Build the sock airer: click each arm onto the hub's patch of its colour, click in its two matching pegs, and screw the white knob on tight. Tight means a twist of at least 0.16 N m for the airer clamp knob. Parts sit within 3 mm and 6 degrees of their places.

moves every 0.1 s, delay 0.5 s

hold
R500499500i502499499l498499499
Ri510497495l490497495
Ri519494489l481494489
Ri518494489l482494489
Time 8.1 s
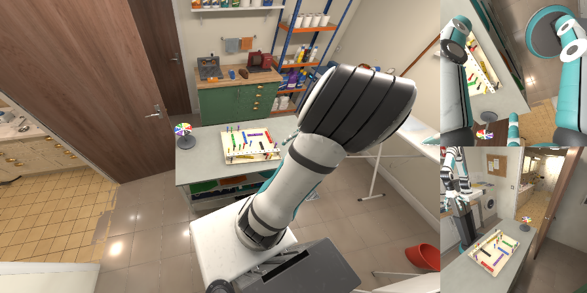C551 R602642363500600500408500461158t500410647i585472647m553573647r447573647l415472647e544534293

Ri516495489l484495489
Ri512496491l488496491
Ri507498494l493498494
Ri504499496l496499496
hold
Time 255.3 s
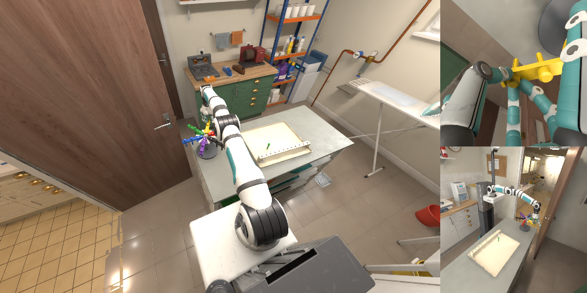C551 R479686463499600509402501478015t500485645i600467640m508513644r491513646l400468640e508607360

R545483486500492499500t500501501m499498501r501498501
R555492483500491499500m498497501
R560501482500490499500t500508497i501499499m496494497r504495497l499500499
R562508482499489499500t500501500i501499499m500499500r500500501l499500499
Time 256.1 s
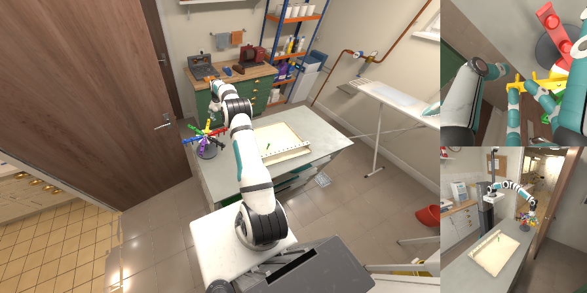C551 R498674457500600509406503467029t500478646i612464630m514519646r487518646l388463630e517583355

R558520482500490498500t500493504
R557521482500490499500
R557522483500490499500t500499500i501500500
R557523483500490498500i500500501
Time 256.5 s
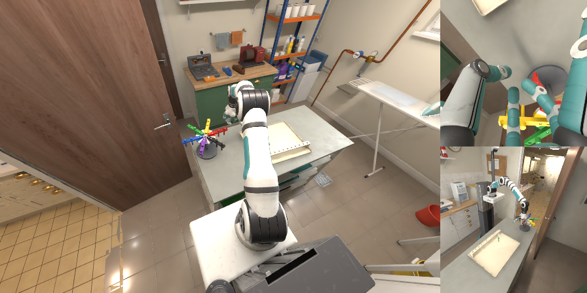C551 R525680450500600509412504453021t500483644i612463630m511515645r489515645l388464630e528574352

R557523482500491498500i500500501
R557522482500491498500
R554522483499491498500
R550520485500491498500
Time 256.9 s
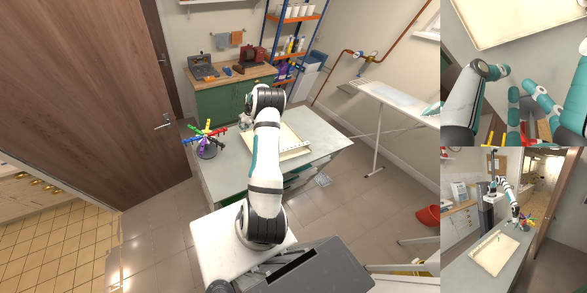C551 R550689442501600509421506439026t500479647i612463629m513517647r488517647l388464630e540573351

R540516487500493499500i501500499
R528510491500495499500
R514505495
R505501497i502499498
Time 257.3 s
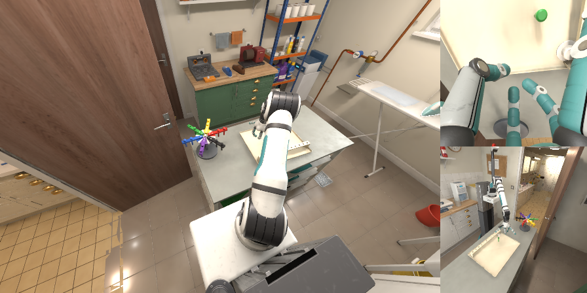C551 R575700435501600508430507429026t500479647i612463630m513517647r488517647l388464629e552577350

hold
hold
Ri501500499
R499499499
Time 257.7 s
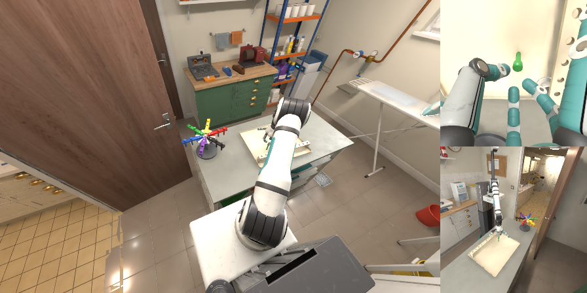C551 R593707430502600508439507421027t500479647i611464631m513517647r488517647l388464629e561582350

hold
R497499500
Ri502499498
hold
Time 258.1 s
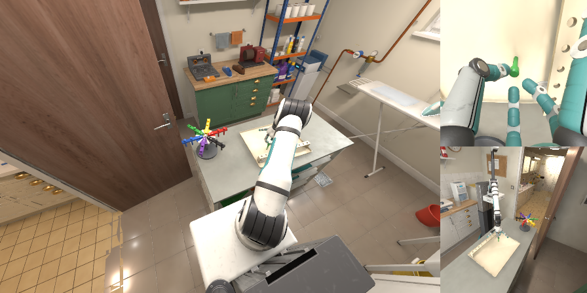C551 R594708429502600508439508421027t500479647i613463629m513517647r488517647l388464629e562583350

hold
R499507498i500500499
R499516498t500502500m498498500r501498500
R499518498t500505500m497496500r503496500
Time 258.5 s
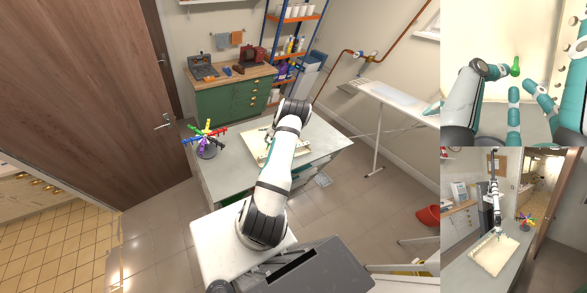C551 R594708430502600508439508421027t500479647i611464631m513517647r488517647l388464629e562583350

R499514499m496495500r503495500
R499507498m498498500r501498500
Rt500507496i500500501m495494496r504494496l502500501
Rt500512493i497501503m493490493r507490493l506502505
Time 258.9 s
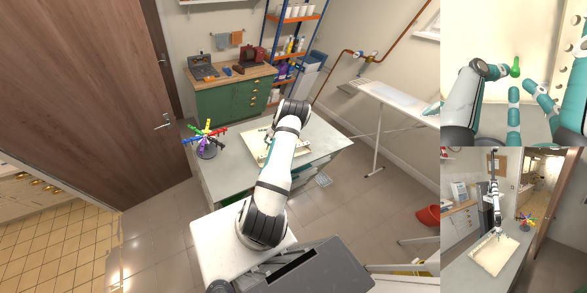C551 R594711430502600508439508421026t500479647i612463630m513517647r488517647l388464629e562583351

R500499499t500511494i494502505r507491494
Rt500513493i494502505m492489493r508489493l506502505
R499498499t500519489i494502505m489485490r511486490l506502505
R499489499t500528479i494502505m484478481r516478482l506502505
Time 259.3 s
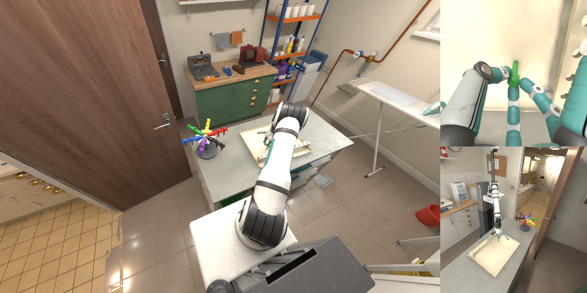C551 R593716429502600508439508421017t500483647i612463629m510513647r490513647l388464629e562587352

R498479499500499500500t500530476i494502504m483476478r517477479l506502504
R492468499i494502504r517476479l506502504
R483461500500499500500i494502504m483476478l507502504
R469458503500498500500i493502504l507502504
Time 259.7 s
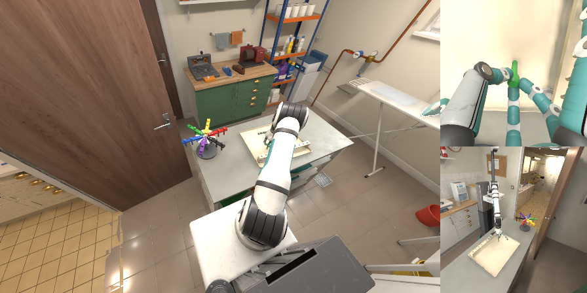C551 R594716430502600508439508421013t500486645i607465633m508512646r492511645l394466635e562588352

R456459504500497500500i493502504l507502504
R448462505499496500500i493502504l506502503
R446466505499496500500
R445469505499497500500i496502502l503501501
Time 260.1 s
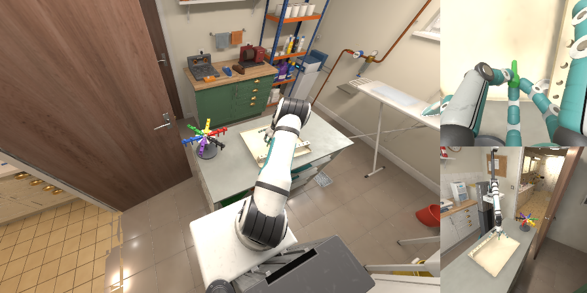C551 R591706430502600508440508420011t500487645i600467639m508512646r492511645l401468640e561582350

R445469505500497500500
R444470505500496501500
R444471506499496501500
R443473506499496501500
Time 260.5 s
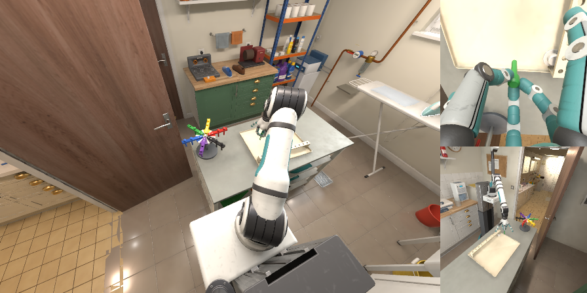C551 R572689432502600508444508417011t500487645i593470643m508512646r492511645l409470644e551570346

R442476506499496500500
R441478506500496500500
R440481506500496501500
R440484506500496501500
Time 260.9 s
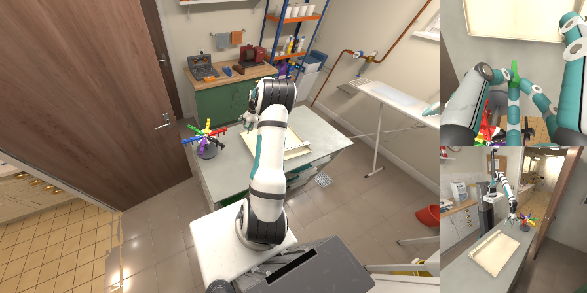C551 R548676435502600508448507415011t500487645i589471645m508512646r492511645l411471645e539562343

R439487506499495501500
R438490506499495501500
R439494506500496500500
R439497506500496500500
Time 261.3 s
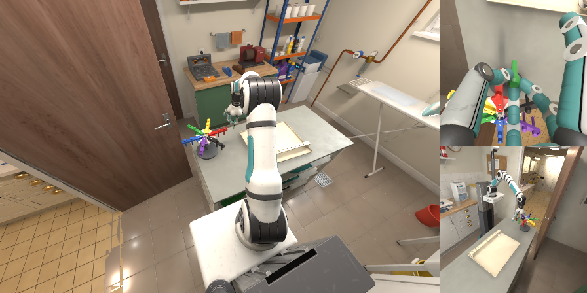C551 R522666438502600507454507412011t500487645i589471645m508512646r492511645l411471645e528560341

R438499506500496501500
R438500507500496501500
R440500507500496501500
R447502505500496501500
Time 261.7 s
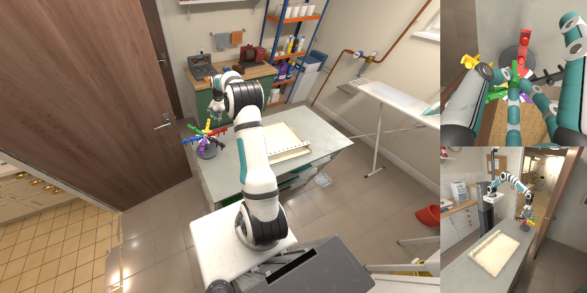C551 R495661441501600506460506409011t500487645i589471645m508512646r492511645l411471645e518564343

R455503504500496501500
R466505504
R478509502500499500500
R490508500500499500500
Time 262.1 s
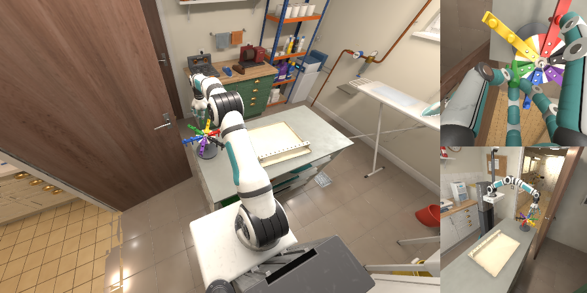C551 R467661445501600505465505406011t500487645i589471645m508512646r492511645l411471645e505575347

R498503499
hold
hold
R502499499
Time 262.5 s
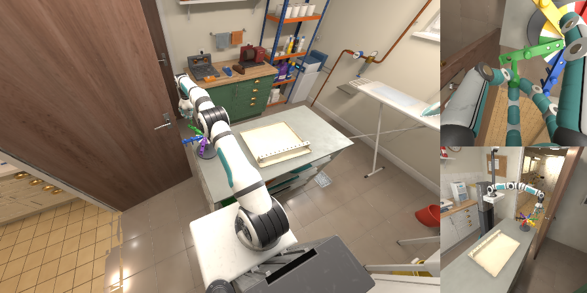C551 R449663447500600505470505405011t500487645i589471645m508512646r492511645l411471645e495592352

hold
R501501499
R501506501500500501500
R501511502501500502500
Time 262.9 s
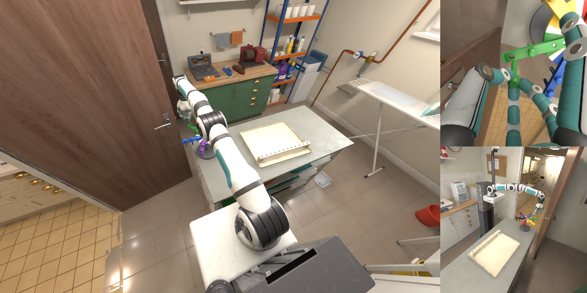C551 R447665447500600505470505405011t500487645i589471645m508512646r492511645l411471645e493598353

R501513502
R501511501
R501510500
R502508499
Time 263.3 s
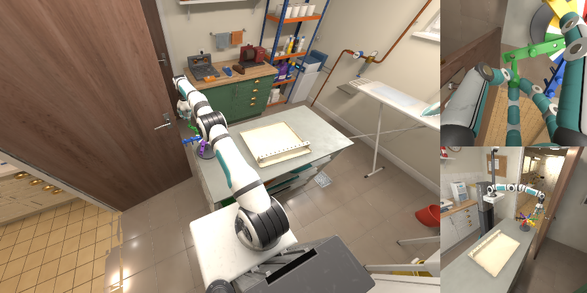C551 R447666447500600505470505405011t500487645i589471645m508512646r492511645l411471645e493599353

hold
hold
hold
hold
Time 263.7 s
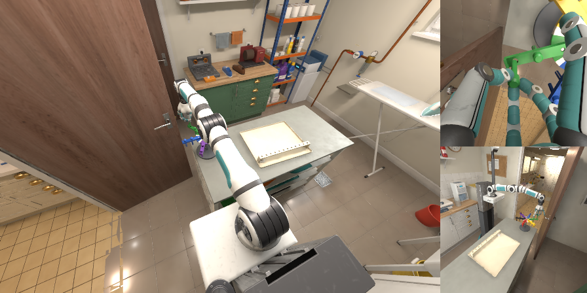C551 R446672449499600506470505405011t500487645i589471645m508512646r492511645l411471645e493602354

R502499498
R504499498
hold
R503498498t500528478m483475477r518476478
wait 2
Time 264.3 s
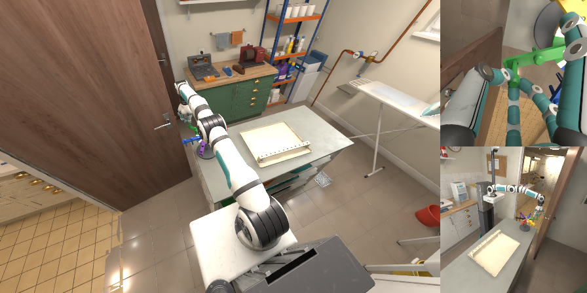C551 R446673449499600506470505405011t500487645i589471645m508512646r492511645l411471645e493603354

R502507499
R502516500
R502522500
R502522499
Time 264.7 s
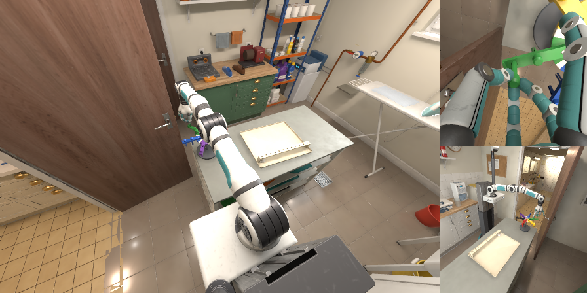C551 R447673448499600506470505405011t500487645i589471645m508511646r492511645l411471645e493601353

R502520498
R502516498
R503514498
R504511498
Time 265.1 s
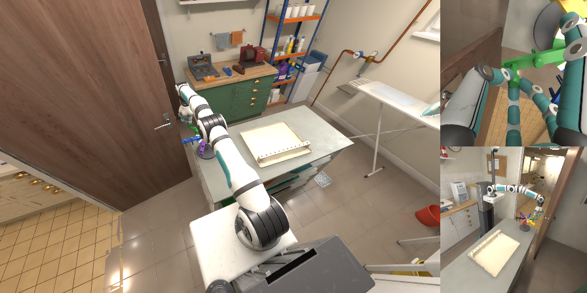C551 R447677449499600506470505405011t500487645i589471645m508511646r492511645l411471645e493603354

R504512498
Rt500530476m483477480r517477479
hold
hold
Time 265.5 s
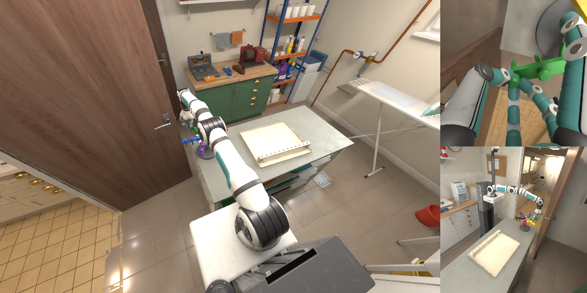C551 R447686449498600506470505405011t500487645i589471645m508511645r492511645l411471645e493606354

R504513498
R504515498
hold
hold
